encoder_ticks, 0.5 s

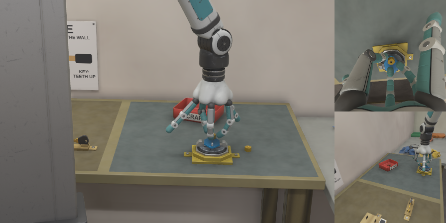R joints 71 50 97 -1 32 95, 240 -516 62, -1 0 -100, -97 -25 1, 29, tips 0 -22 147, 105 -34 136, 14 18 147, -13 19 146, -111 -36 131. Torso joints 823. Camera -1098 -96 647, 91 -20 -35, -21 -98 1
2852,2621,3156,2041,2415,3132,29,0,-22,147,105,-34,136,14,18,147,-13,19,146,-111,-36,131,823

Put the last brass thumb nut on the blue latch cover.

2868,2627,3090,2042,2473,2817,28,0,-22,147,112,-36,130,13,18,147,-13,18,147,-113,-37,129,823
